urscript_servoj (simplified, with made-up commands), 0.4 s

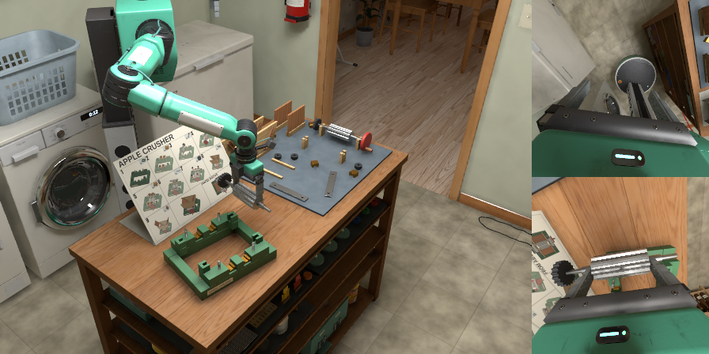R joints 71 109 -94 97 -86 66 -43, 298 -733 166, 2 1 -100, 50 -87 0, 102. L joints 109 68 -79 137 -64 104 -108, 352 278 429, -1 0 -100, 0 -100 0, 110. Torso joints 794. Base. Camera 69 -2018 1138, 18 80 -58, 98 -22 0
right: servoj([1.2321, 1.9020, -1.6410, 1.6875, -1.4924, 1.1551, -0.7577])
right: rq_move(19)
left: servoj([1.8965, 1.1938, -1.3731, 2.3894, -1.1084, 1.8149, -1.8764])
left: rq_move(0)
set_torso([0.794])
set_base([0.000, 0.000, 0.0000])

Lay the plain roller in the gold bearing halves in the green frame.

right: servoj([1.2718, 2.0027, -1.7111, 1.5004, -1.4006, 1.1647, -1.0284])
right: rq_move(44)
left: servoj([1.8941, 1.1961, -1.3744, 2.3901, -1.1119, 1.8135, -1.8788])
set_torso([0.795])
set_base([0.000, 0.000, -0.0004])
